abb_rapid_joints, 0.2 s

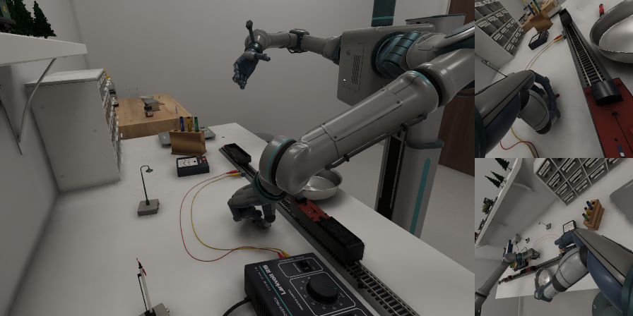R joints 115 66 72 123 123 37 -116, 455 3 282, -31 93 -20, 85 17 -50, 93, tips 15 -10 122, 21 103 119, 4 105 123, -13 105 119, -28 101 98. L joints 128 79 25 81 129 62 84, 486 439 -6, -5 -6 -100, -61 79 -2, 0, tips 17 -42 102, 22 -52 101, 7 -32 70, -8 -28 64, -17 -31 56. Torso joints 702. Camera 523 945 364, 0 -92 -38, -100 3 -5
T_ROB_R: MoveAbsJ [115.3,65.7,72.5,122.8,122.6,36.7,-115.6], vmax, fine, tool0;
T_ROB_R: g_MoveTo 93.1;
T_ROB_R: Set_thumb [14.8,-9.7,122.0];
T_ROB_R: Set_index [21.3,103.4,119.1];
T_ROB_R: Set_middle [3.9,105.1,122.9];
T_ROB_R: Set_ring [-12.6,105.4,119.5];
T_ROB_R: Set_little [-28.4,101.5,98.4];
T_ROB_L: MoveAbsJ [127.5,78.6,24.8,80.8,129.5,61.8,83.8], vmax, fine, tool0;
T_ROB_L: g_MoveTo 0.0;
T_ROB_L: Set_thumb [17.1,-42.5,101.8];
T_ROB_L: Set_index [21.7,-51.9,100.9];
T_ROB_L: Set_middle [6.8,-32.0,69.8];
T_ROB_L: Set_ring [-7.7,-28.3,64.0];
T_ROB_L: Set_little [-16.7,-31.0,55.7];
Set_torso [701.8];

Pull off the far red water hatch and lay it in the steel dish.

T_ROB_L: MoveAbsJ [128.8,79.0,24.6,81.1,128.3,62.5,84.5], vmax, fine, tool0;
T_ROB_L: Set_thumb [17.1,-40.0,102.7];
T_ROB_L: Set_index [20.8,-53.6,100.9];
T_ROB_L: Set_middle [6.9,-33.0,71.8];
T_ROB_L: Set_ring [-8.2,-29.3,64.0];
T_ROB_L: Set_little [-16.7,-31.1,58.6];
